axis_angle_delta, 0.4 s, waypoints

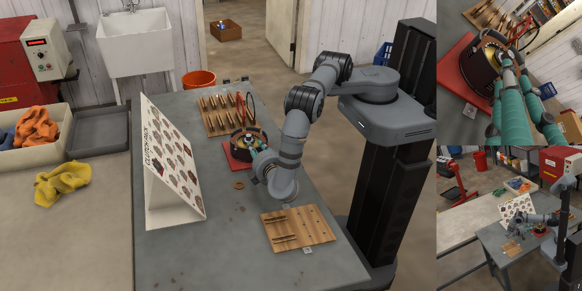R 481 -10 977, -1 -97 -23, -1 -23 97, 28. Base. Camera 772 960 1753, -13 -79 -60, -98 21 -6

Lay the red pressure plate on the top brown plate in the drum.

position: -0.7 -4.5 5.5; rotation: 0.44 -0.85 -0.29 23.3
base: 0.0 0.0 0.0
